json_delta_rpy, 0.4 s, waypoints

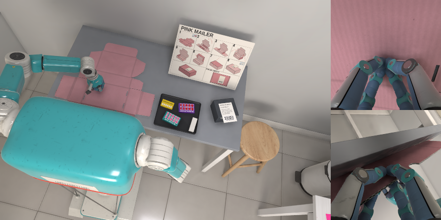R 278 13 37, 53 68 -50, 16 50 85, 2, tips 0 -8 124, 10 0 125, 0 7 123, -10 0 125. L 427 105 16, -1 -15 -99, -69 72 -10, 0, tips 0 5 123, 5 0 124, 0 -6 124, -5 0 123. Base. Camera -205 -261 1256, 43 -2 -90, 18 -98 10

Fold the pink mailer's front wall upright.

{"right": {"position": {"x": 34.4, "y": -0.1, "z": 15.6}, "rotation": {"roll": 1.6, "pitch": 34.5, "yaw": 0.4}, "grip": 0.00, "thumb": {"thumb_x": 0.0, "thumb_y": 24.6, "thumb_z": -17.2}, "index": {"index_x": -35.5, "index_y": 0.0, "index_z": -28.4}, "middle": {"middle_x": 0.0, "middle_y": -31.4, "middle_z": -24.2}, "ring": {"ring_x": 29.4, "ring_y": 0.0, "ring_z": -23.6}}, "left": {"position": {"x": -4.0, "y": 1.3, "z": -8.8}, "rotation": {"roll": 0.1, "pitch": 0.7, "yaw": 0.0}, "thumb": {"thumb_x": 0.0, "thumb_y": -21.9, "thumb_z": -15.2}, "index": {"index_x": -32.2, "index_y": 0.0, "index_z": -26.8}, "middle": {"middle_x": 0.0, "middle_y": 32.3, "middle_z": -26.9}, "ring": {"ring_x": 31.4, "ring_y": 0.0, "ring_z": -25.8}}, "base": {"forward": -0.1, "left": 0.0, "turn_left": 0.0}}
